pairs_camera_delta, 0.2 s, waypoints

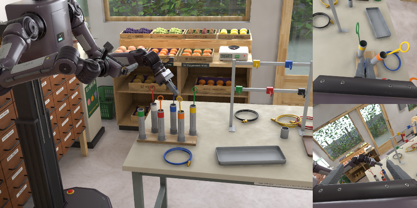R -129 -174 1341, 46 -32 83, 81 53 -25, 110. L 98 -57 1766, 60 80 3, -37 31 -88, 2. Base. Camera 1723, -4 -91 -42

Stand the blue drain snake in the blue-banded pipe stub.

R: position x=+0 y=+0 z=+0 rotation rx=-0.1 ry=+0.0 rz=+0.0 | L: position x=+0 y=-1 z=+0 rotation rx=+0.0 ry=+0.0 rz=+0.0 grip=+29
